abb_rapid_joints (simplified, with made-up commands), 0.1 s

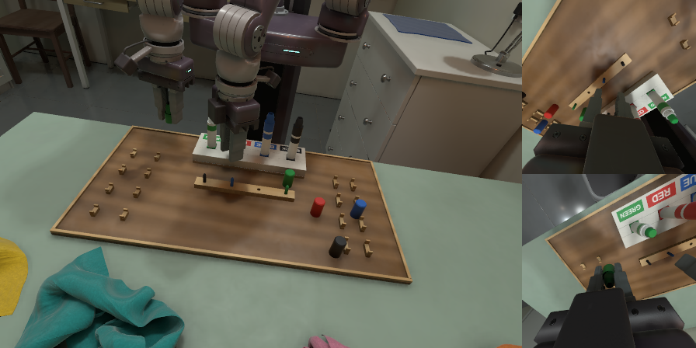R joints -4 23 27 104 -1 26 -162, 415 -165 130, 0 -1 -100, 22 98 -1, 21. L joints -27 40 25 74 1 41 -25, 475 -20 110, -1 0 -100, -78 -62 1, 27. Torso joints 717. Base. Camera 941 51 465, -75 -1 -66, -12 99 12
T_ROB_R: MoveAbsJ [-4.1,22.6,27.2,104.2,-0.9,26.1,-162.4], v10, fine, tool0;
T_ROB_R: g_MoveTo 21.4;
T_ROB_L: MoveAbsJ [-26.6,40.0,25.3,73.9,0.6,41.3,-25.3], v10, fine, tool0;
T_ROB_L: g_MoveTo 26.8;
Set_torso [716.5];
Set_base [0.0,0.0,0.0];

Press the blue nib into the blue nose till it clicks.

T_ROB_R: MoveAbsJ [-4.1,22.5,27.2,104.2,-0.8,26.2,-162.5], v10, fine, tool0;
T_ROB_R: g_MoveTo 0.3;
T_ROB_L: MoveAbsJ [-26.1,45.2,24.9,70.0,-0.1,39.8,-22.8], v300, fine, tool0;
Set_base [-0.1,0.2,0.0];
